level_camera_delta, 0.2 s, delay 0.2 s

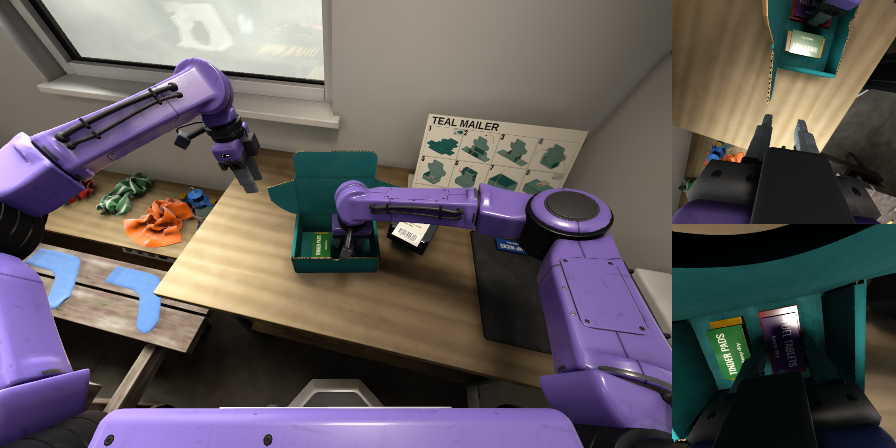R 38 587 393, 0 99 17, 100 0 0, 58. L -196 394 434, 13 99 -1, 0 -2 -100, 33. Base. Head 0 52. Camera 632, 0 79 61, 100 0 0

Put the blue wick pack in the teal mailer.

R525414486500493500500 L500500500 B500500500
